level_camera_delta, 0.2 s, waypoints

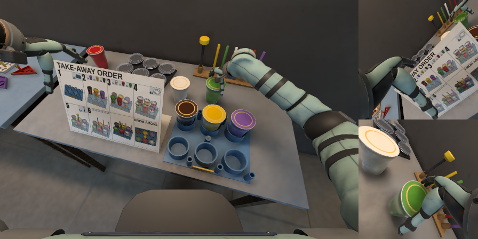R 168 471 506, 0 100 0, -26 0 97, 81, tips 12 -23 97, 18 101 97, 3 102 98. L -290 257 312, 0 100 0, -24 0 -97, 81, tips 10 25 96, 19 -101 98, 4 -101 103. Base. Head 0 52. Camera 583, 0 83 55, 100 0 0

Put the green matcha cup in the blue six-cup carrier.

R499508500t502499500i500497502m500496502 L500500500500500499500t500501500i500499500m500500499 B500500500
